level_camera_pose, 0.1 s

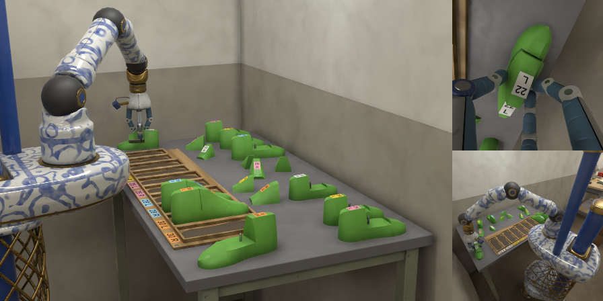R -318 551 2209, -2 100 6, -15 -6 99, 28, tips 0 -38 147, 10 10 147, -9 10 147. Base. Camera 1456, 0 27 96, 100 2 0
R420638802498600506485494599028t500500500i500500500m500500500 B500500500

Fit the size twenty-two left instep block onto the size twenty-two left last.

R420640802498600506485494599013t500516495i497490497m503489496
